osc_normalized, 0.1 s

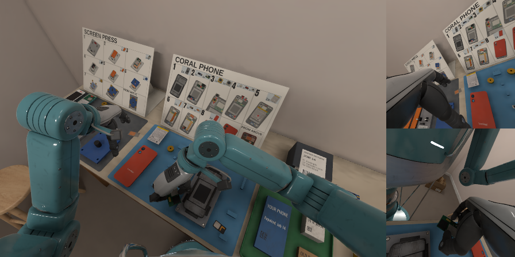R 280 57 98, -3 0 -100, -34 94 1, 18, tips 17 24 107, 17 69 107, 6 45 65. L 426 212 188, 0 0 -100, -100 0 0, 96, tips 15 12 123, 21 -106 124, 4 -106 125. Base. Head 0 52. Camera 132 0 588, 62 0 -78, 0 -100 0

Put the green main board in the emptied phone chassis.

[0.063, -0.100, -0.038, 0.002, -0.003, 0.129, 0.95, 0.000, 0.000, 0.000, 0.000, 0.000, 0.000, 0.000, 0.000, 0.000, 0.000, 0.000, 0.000, 0.000, 0.000, 0.000, -1.00, 0.000, 0.000, 0.000, 0.000, 0.000, 0.000, 0.000, 0.000, 0.000, 0.000, 0.000, 0.000, 0.000, 0.000]
